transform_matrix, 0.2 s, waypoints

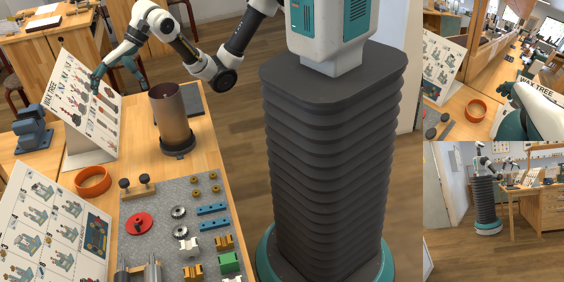R 511 -274 1129, 24 24 -94, 93 -35 14, 96, tips 15 -22 118, 21 115 118, 4 116 120, -13 116 116, -28 113 96. Base. Camera 746 743 1657, -34 -72 -60, -83 53 -16
matrix: 0.292 0.926 0.239 0.511 0.905 -0.348 0.244 -0.274 0.310 0.145 -0.940 1.129; gripper: 0.096; thumb: 0.015 -0.022 0.118; index: 0.021 0.115 0.118; middle: 0.004 0.116 0.120; ring: -0.013 0.116 0.116; little: -0.028 0.113 0.096
base: 0.000 0.000 0.000

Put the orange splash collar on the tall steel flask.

matrix: 0.518 0.794 0.318 0.536 0.762 -0.597 0.250 -0.272 0.388 0.113 -0.915 1.112; ring: -0.013 0.117 0.116
